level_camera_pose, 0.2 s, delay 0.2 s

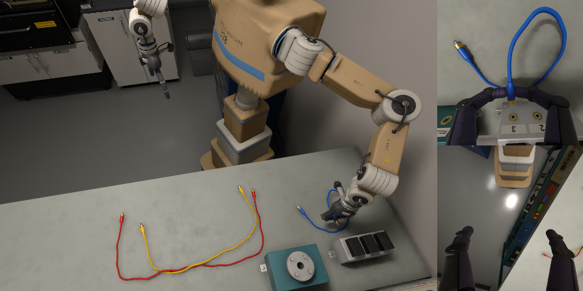R -242 610 698, 0 100 0, 52 0 -86, 126, tips 0 -74 146, 0 74 147. L 404 891 263, 1 100 -5, 99 0 15, 7, tips 0 13 128, 0 -10 129. Base. Camera 941, -2 83 56, 100 3 0
R440653424500600500552500414126t500500500i500500500 L601723316501600495599500515007t500500500i500500500 B500500500

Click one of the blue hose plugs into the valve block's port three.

R439653424 L602726310501600495599500515000t500487492i500519488
